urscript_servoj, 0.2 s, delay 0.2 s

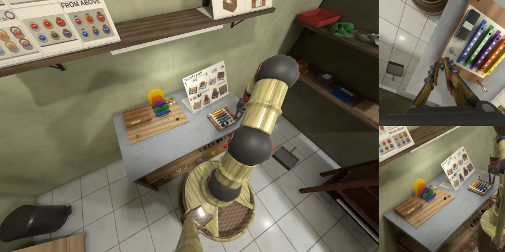R joints 54 22 32 88 0 38 5, 370 -473 50, 0 0 -100, 86 51 0, 15. Torso joints 191. Base. Camera 36 151 869, 47 -26 -85, -49 -87 0
servoj([0.9486, 0.3785, 0.5606, 1.5310, -0.0006, 0.6659, 0.0844])
rq_move(226)
set_torso([0.191])
set_base([0.000, 0.000, 0.0000])

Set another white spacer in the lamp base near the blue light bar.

servoj([0.9505, 0.3736, 0.5620, 1.5346, 0.0051, 0.6594, 0.0780])
rq_move(205)
